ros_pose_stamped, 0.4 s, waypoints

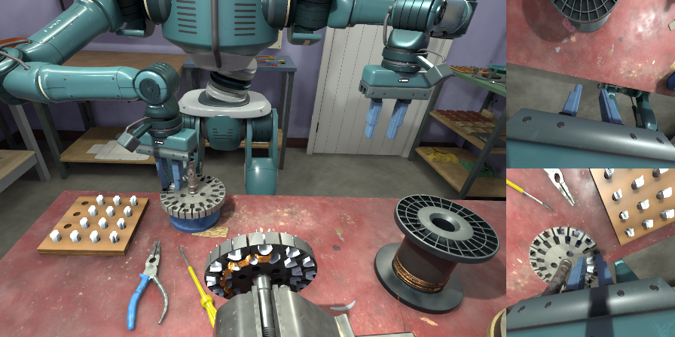R 350 -77 79, 0 1 -100, -25 -97 -1, 20. L 332 341 206, -1 1 -100, 0 -100 -1, 33. Base. Camera 844 77 432, -85 3 -53, 0 100 4
right_pose: {position: {x: 0.3503, y: -0.0770, z: 0.0794}, orientation: {x: -0.992, y: 0.124, z: 0.001, w: 0.004}}
right_gripper: {position: 0.0199}
left_pose: {position: {x: 0.3321, y: 0.3405, z: 0.2061}, orientation: {x: -1.000, y: 0.001, z: 0.005, w: 0.004}}
left_gripper: {position: 0.0330}
base: {forward: 0.0000, left: 0.0000, turn_left: 0.000}

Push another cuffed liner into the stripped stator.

right_pose: {position: {x: 0.3874, y: -0.1429, z: 0.0951}, orientation: {x: -0.984, y: -0.176, z: 0.000, w: 0.004}}
left_pose: {position: {x: 0.3321, y: 0.3405, z: 0.2059}, orientation: {x: -1.000, y: 0.001, z: 0.005, w: 0.004}}
base: {forward: -0.0001, left: 0.0001, turn_left: 0.000}
